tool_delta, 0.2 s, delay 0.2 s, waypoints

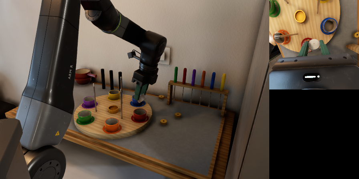R 20 391 787, -21 97 14, 57 1 82, 37. Base. Camera 511, 0 42 91, 100 1 0

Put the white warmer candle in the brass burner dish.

R545493508512532473498 B500500500
